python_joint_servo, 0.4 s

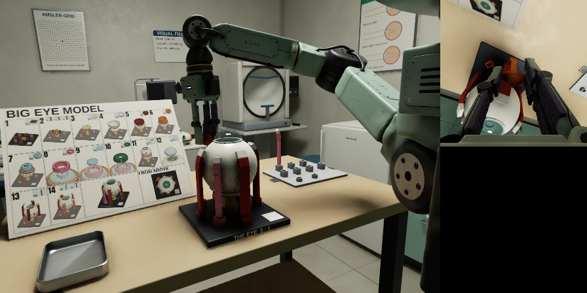R joints 17 116 -74 92 -61 105 47, 612 275 174, -2 -2 -100, 59 -81 0, 32. Torso joints 581. Base. Camera -59 412 282, 95 -25 -20, -26 -96 -4
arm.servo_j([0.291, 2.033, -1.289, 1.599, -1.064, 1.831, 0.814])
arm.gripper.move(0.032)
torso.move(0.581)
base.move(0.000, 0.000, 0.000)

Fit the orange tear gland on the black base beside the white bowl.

arm.servo_j([0.150, 1.998, -1.288, 1.649, -1.069, 1.838, 0.620])
arm.gripper.move(0.023)
